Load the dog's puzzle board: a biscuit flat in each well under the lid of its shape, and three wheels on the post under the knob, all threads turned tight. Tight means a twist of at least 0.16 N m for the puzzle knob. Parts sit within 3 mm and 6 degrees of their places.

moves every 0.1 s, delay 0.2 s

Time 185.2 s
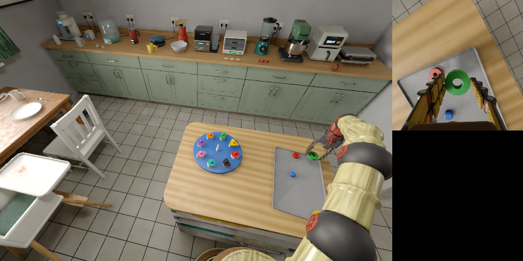C549 R673702379500600501575500434055e610593302

R444496507500496501500
R444498507500495501500
R443498507500495501500
R442497507500496501500
R443498508500496500500
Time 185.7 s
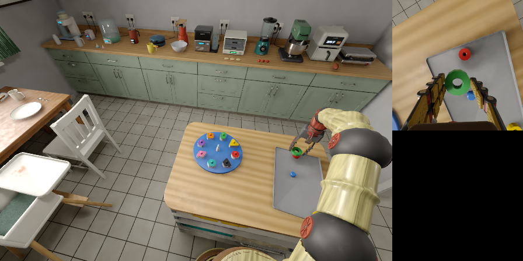C549 R647698383501600500580500440055e596580302

R443498507500495500500
R444499507500495501500
R444498507500496501500
R445498507500496501500
R445498507500495501500
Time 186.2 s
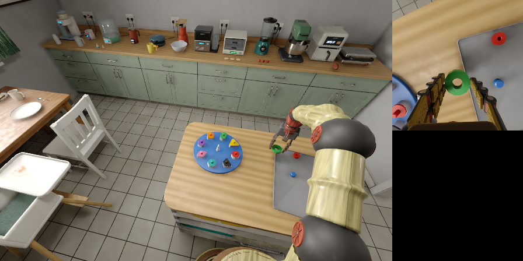C549 R619697387501600500584499446055e582574303

R445498507500495501500
R445498507500496501500
R445498507500496501500
R445498506500496501500
R445498507501495501500
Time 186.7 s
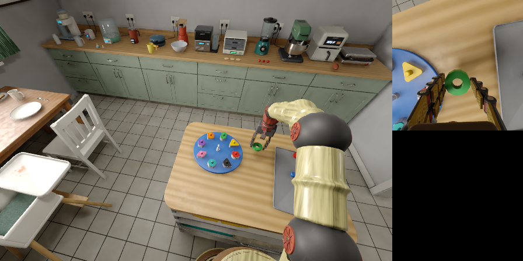C549 R591697392501600500588499453055e568571305

R445498507501495500500
R445499506500495500500
R445499506500496501500
R446499507500496501500
R448500507500496501500
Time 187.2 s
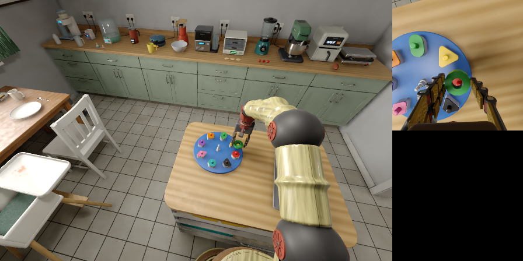C549 R563697396501600500592499460055e555570307

R452502505500496501500
R465503503
R479504502501498501500
R492502500
hold
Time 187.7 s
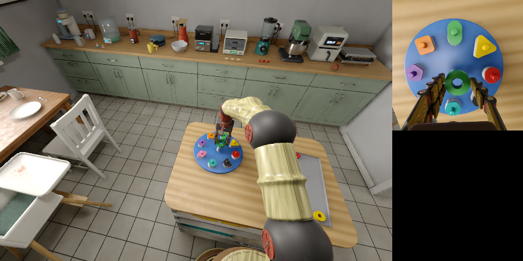C549 R539699400501600500594499466055e544573310

hold
hold
hold
R501498499
R503498498
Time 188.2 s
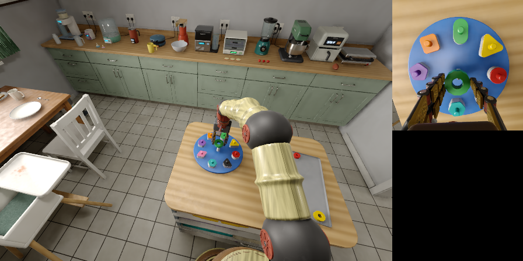C549 R536700400500600500594500467055e542574310

Re500503508
hold
hold
hold
R501503499
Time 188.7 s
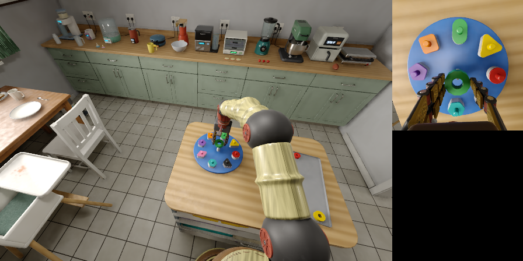C549 R537700400500600500594500467055e543573310

R502509500
R502519499
R501525500
R501527498
R500523498
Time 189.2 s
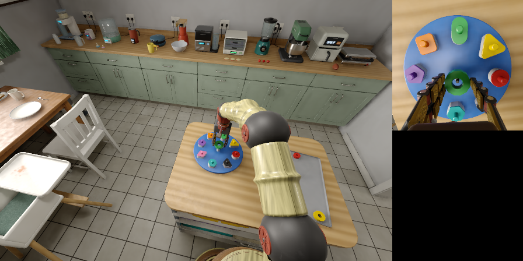C549 R537706401500600500594500467055e543576312

R500517498
R500512498
R501509498
R501507499
R501504499
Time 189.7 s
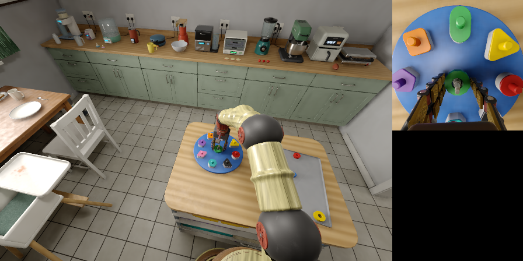C549 R537716400500600500594500467055e543582316

hold
hold
R501501499500500500514
hold
hold
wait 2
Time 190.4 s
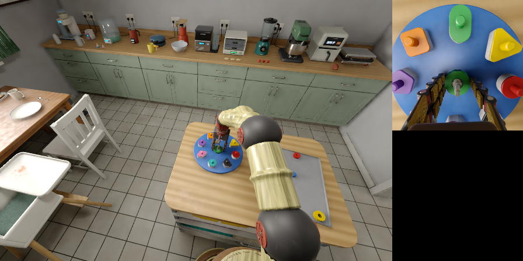C549 R537718401500600500594500467055e543584317

R500498498
hold
hold
hold
R501499499
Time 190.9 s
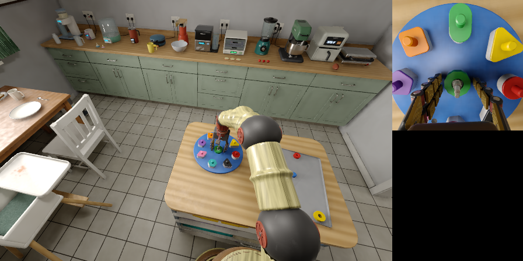C549 R537718400500600500594500467070e543583316

hold
hold
hold
R500490498
R501482498500500500492
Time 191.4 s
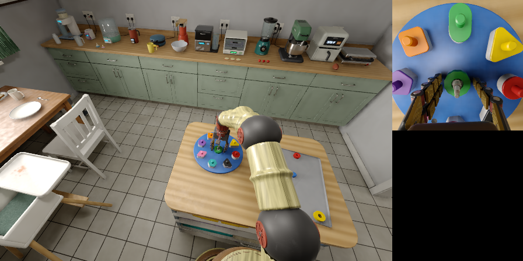C549 R537719400500600500594500467070e543584316

R502468498
R505460494500501500500
R516459486500502500500
R528467475500504500500
R539480467499505500500
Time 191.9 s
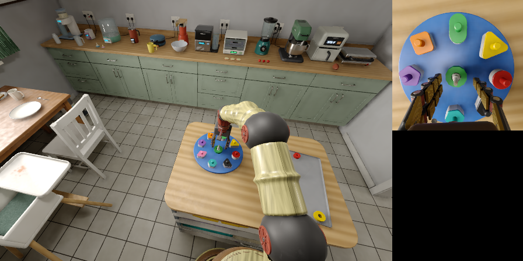C549 R538708399500600501594500467070e543577312

R543488464499505500500
R544495463499505500500
R544498463500506500500
R544499462500506500500
R544499462499505499500
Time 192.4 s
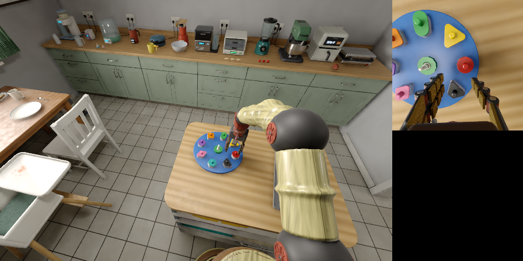C549 R558699383500600501591501459062e552564301

R544498462499505499500
R544498462499506499500
R544498462499506500500
R544499462499505500500
R545499463500505499500
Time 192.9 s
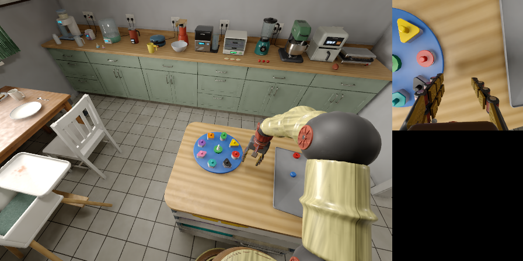C549 R579699365500600501586500450062e562557290

R545498463500505499500
R544498462499506499500
R544499462499506499500
R545499463499506499500
R545499462500505499500
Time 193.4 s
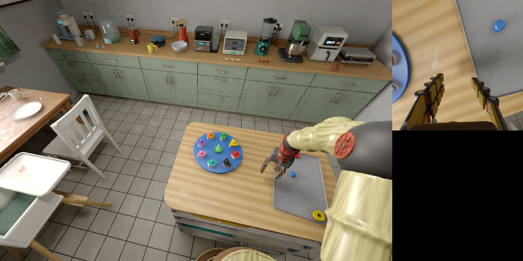C549 R601699346500600501581501441062e571553281

R544498463500505499500
R544498462499505499500
R544499463499506499500
R544499463499506499500
R544499463499506499500
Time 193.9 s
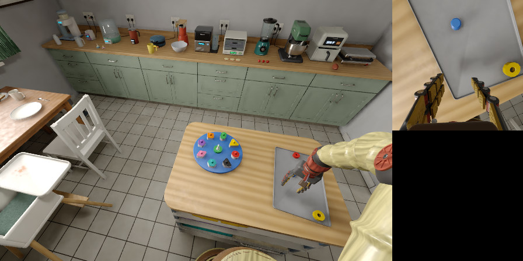C549 R623699328500600501575501434062e580551272

R544499463499505499500
R544503463500505499500
R542509464500505499500
R535520469499505499500
R527528477
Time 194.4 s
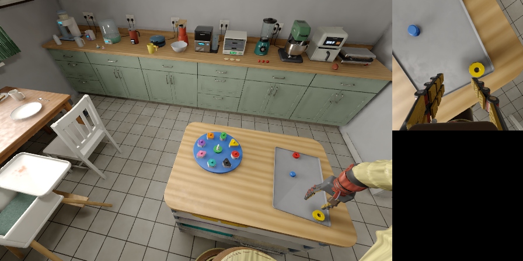C549 R643700311500600501569501428062e590552264

R516528487499502499500
R507520494
R501509499
hold
hold
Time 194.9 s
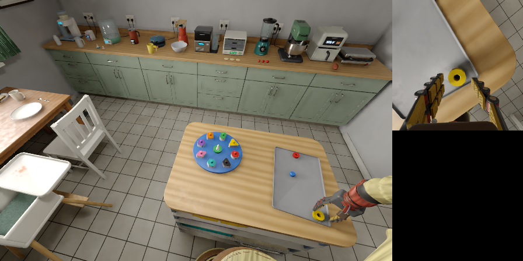C549 R654712301499600500565501424062e601559263

hold
hold
hold
hold
R497499500
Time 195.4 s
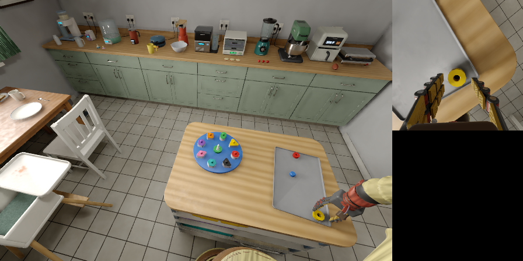C549 R655712301500600500565500424062e602560264

hold
hold
R499498500
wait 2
R499502499
R498507499
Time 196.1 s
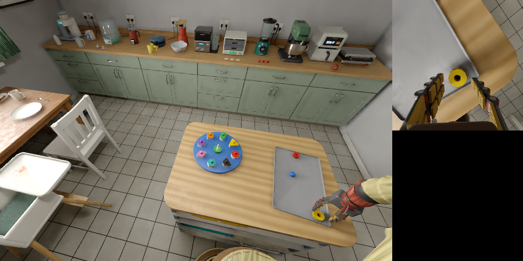C549 R654713301500600500565500424062e602560264

R498514499
R499518500500500500480
R499517500
R499511500
R499504499
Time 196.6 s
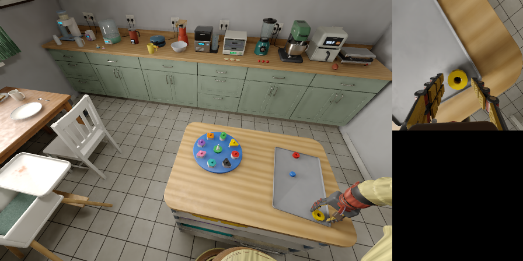C549 R654718301500600500565500424062e604563266

hold
hold
hold
R499498500500500500492
hold
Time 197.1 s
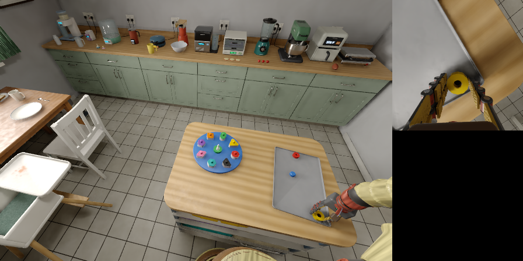C549 R654722301500600500565500424047e606565267

hold
hold
R498491499
R498481500
R496466502
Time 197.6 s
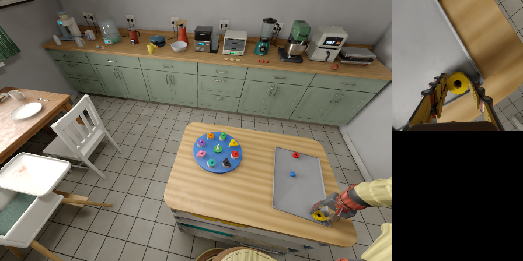C549 R654721301500600500565500424046e606565267

R490455506500499500500
R480453514500498500500
R470459523500497500500
R462472531500496501500
R457483536500495501500
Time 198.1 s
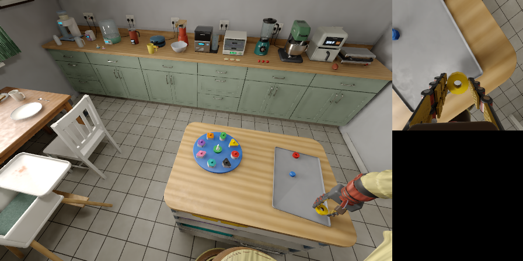C549 R649704305501600500566500425046e596555263

R454493537500495501500
R453497537500495501500
R453498536501495501500
R453499537501494501500
R453499537501494501500
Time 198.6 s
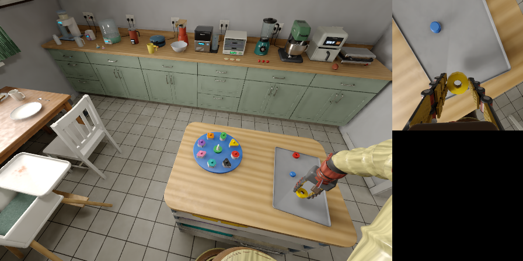C549 R628698323501600499572499431046e584550268

R453499537500495501500
R454499537501495501500
R454499537501495501500
R454499537501495501500
R453499537500495501500
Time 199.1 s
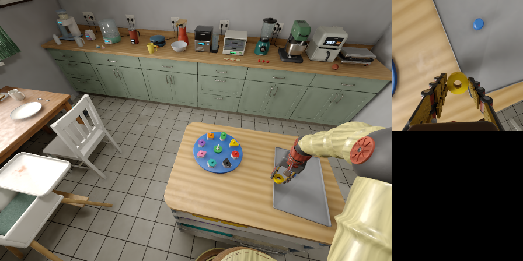C549 R606697342501600500578499438046e574551276

R454499537501495501500
R454499537501494501500
R454498537501494501500
R454499537501495501500
R455499537501495501500
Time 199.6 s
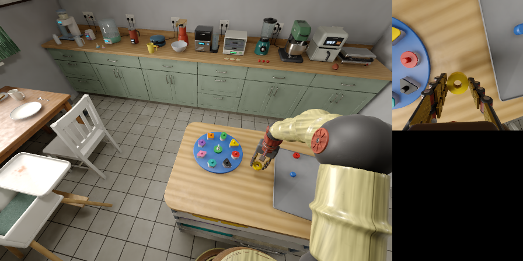C549 R583697361501600500584499445046e565555286

R455499536501495501500
R455498536500495501500
R455498536500495501500
R455499537501495501500
R456500536501495501500
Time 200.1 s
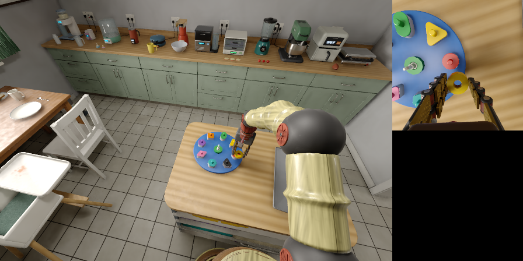C549 R561697380501600499588499452046e555561297

R457500534501495500500
R461501531501495500500
R471503523
R483505514501498501500
R493503505
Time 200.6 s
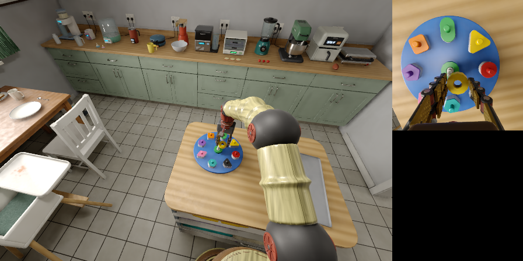C549 R540698398501600499592499460046e545571308

hold
hold
hold
hold
R501499498
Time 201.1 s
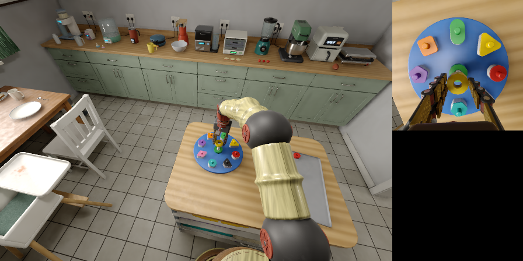C549 R537700401500600500592500461046e542574310

R502498497
hold
hold
R501498499
hold
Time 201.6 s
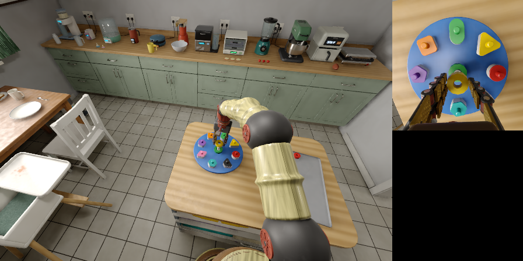C549 R537700400500600500592500461046e543574310

R501499499
R501502499
R501506500
R501514500
R501520500
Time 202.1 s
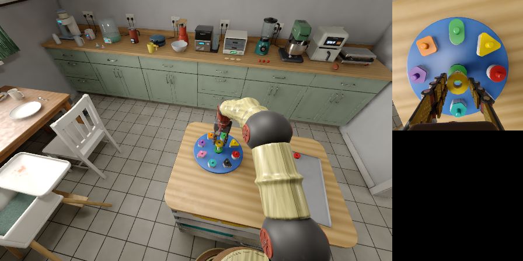C549 R537701400500600500592500461046e543574311

R501520499
R501515499
R501511498
R500509498
R500508499
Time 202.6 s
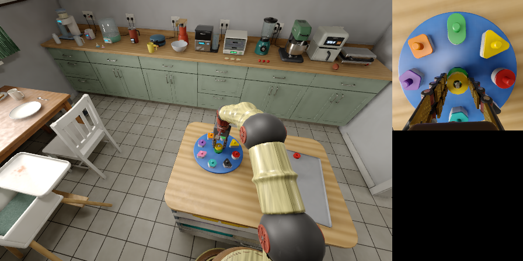C549 R537710401500600500592500461046e543579314

R500507499
hold
R501500498
hold
hold
R501500498500500500515
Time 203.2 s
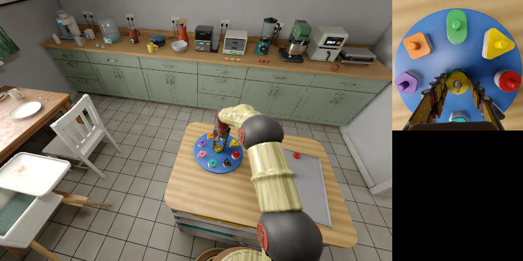C549 R537714401500600500592500461046e543582315

Re499502506
hold
hold
hold
hold
hold
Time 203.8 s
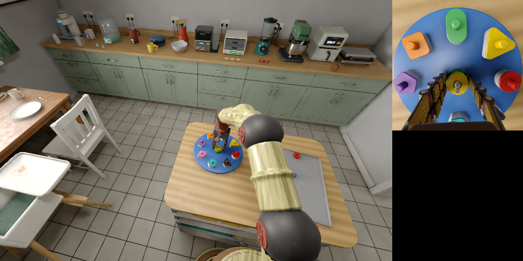C549 R537714401500600500592500461052e543582316

hold
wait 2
R500490499
R501482499500500500491
R505470498
R513465496
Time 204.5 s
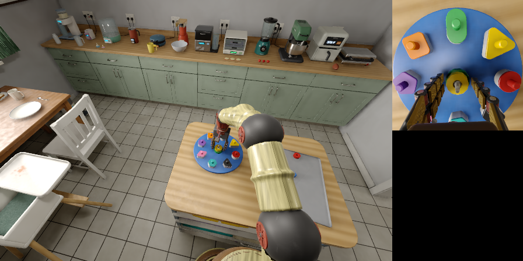C549 R537714401500600500592500461062e543581315

R530467496
R546476496500501500500
R557488495
R559494495
R558497494500501500500
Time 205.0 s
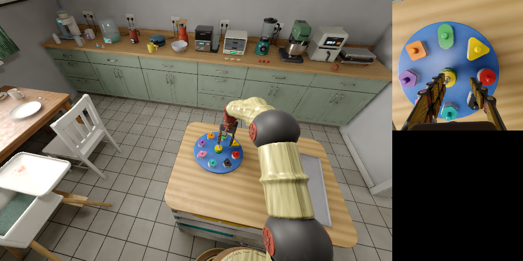C549 R548700400500600500592500461053e549573311

R558497494
R559497494
R559498494500501499500
R559499494
R559499494500501499500
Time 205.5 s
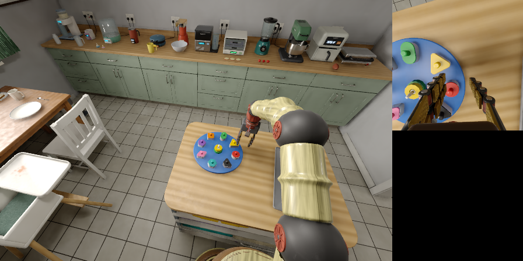C549 R577699397499600500592501460053e562572309

R559498494500501499500
R559498494
R558498494500501500500
R558499494500501500500
R559498495
